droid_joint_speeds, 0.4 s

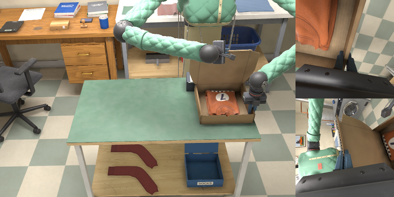R joints 74 36 -79 97 -36 84 -11, 656 3 347, -74 56 -37, 45 0 -89, 2. L joints 73 37 -97 94 -105 74 60, 785 148 41, 0 0 -100, -1 100 0, 11. Torso joints 789. Base. Camera 2058 -354 1165, -78 -3 -62, -1 100 -4

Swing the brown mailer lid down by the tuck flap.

[0.00, 0.00, 0.00, 0.00, 0.00, 0.00, 0.00, 1.00, 0.00, 0.00, 0.00, -0.01, 0.00, 0.00, -0.01, 1.00, 0.000, 0.000, 0.000, 0.000]
